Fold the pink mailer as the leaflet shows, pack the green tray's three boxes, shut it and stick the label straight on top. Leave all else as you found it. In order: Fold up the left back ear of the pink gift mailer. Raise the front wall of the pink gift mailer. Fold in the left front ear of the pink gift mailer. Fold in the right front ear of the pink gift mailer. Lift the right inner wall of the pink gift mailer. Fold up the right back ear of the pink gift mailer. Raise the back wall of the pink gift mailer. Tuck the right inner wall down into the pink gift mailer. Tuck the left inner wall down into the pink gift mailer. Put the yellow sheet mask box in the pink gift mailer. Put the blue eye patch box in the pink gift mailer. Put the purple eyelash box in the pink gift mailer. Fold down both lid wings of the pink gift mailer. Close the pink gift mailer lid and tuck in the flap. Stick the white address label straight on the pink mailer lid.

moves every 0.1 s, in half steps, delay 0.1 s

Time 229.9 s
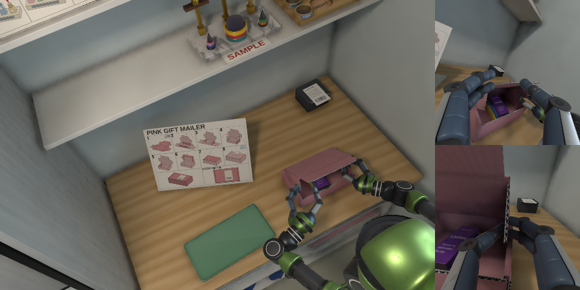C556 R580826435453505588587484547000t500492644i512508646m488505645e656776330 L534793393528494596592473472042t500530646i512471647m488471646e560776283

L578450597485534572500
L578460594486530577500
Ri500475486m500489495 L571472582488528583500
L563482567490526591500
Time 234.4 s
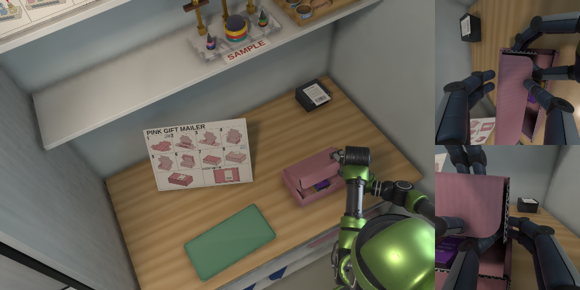C556 R580827435453505588586484548000t500492644i512507645m488505645e656776330 L569813426485573566530567432047t500536646i512471647m488471646e555773317

R500500497 Lt500496500
Lt500496500
hold
L499498498t500496499
Lt500495499
Rt500511495i500487494m500495498
R502498499t500499500i500499500m500499500 Lt500495499
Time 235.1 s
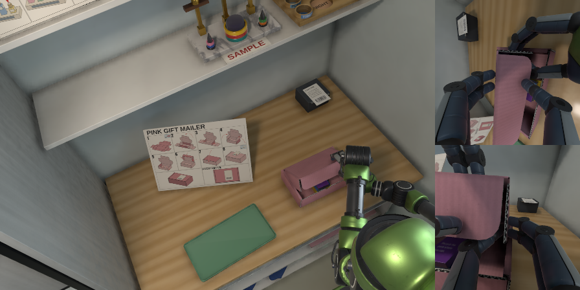C556 R580827435453505588586484548000t500491644i512507645m488505645e656776330 L570813425485575565530566431044t500532646i512471647m488471646e556773317

R503498497t500499500i500501500m500502500
R506498495t500498500i500503500m500503500
R511498485t500497500i500504500m500504500
R520498468t500495500i500506500m500508501
R529496447t500493500i500506501m500509501 Lm500501500
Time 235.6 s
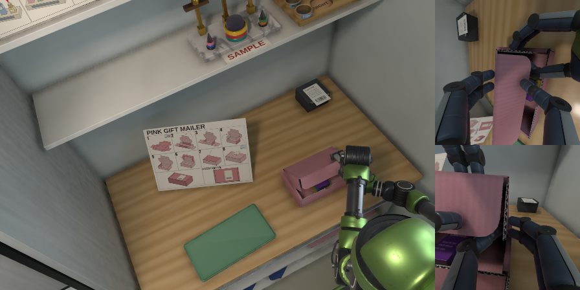C556 R580827435452505588586484548004t500488645i512510646m488508645e656776329 L569813425485575565530566431042t500530645i512470647m488470646e556773317

R536494428t500494500i500505500
R540486438502498493500t500495500i500506500m500507500
R541480471505494478500m500505500 Li500502499m500502500
R546472514508492460500
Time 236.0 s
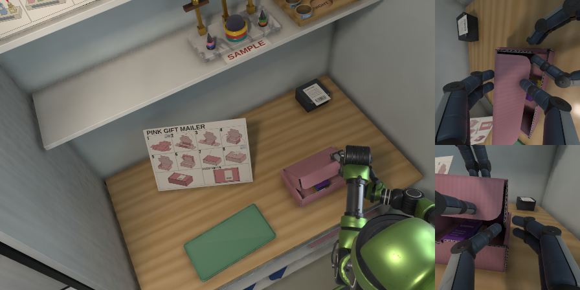C556 R586826425452506588586483548019t500480645i512517646m488516646e661774319 L569813425485575565530566431042t500529645i512470647m488470647e556773317

R555464548508490441500t500499501i500502501
R565456568506490432500 L500508497504494507500t500498500m500503500
R570450585503490432500 L504520492508484519500
R563456583500490443500 L507528489513482525500t500499500i500502500
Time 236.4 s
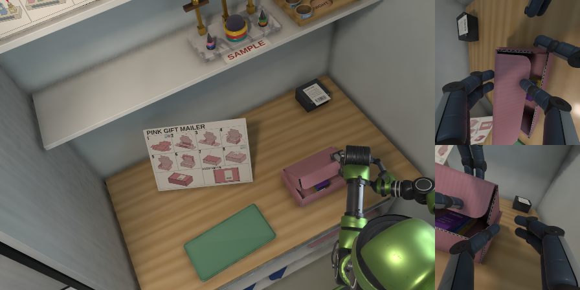C556 R594821430450516585574457552024t500479646i512520647m488520646e658773314 L569813425484574565530567432042t500529645i512470646m488470647e556773317

R549466566498494460500 L505526488515486521500i500502500
R529478541498496476500 L502520490513494513500
R515488521500498487500 L501512492
L501508494505500503500m500503499
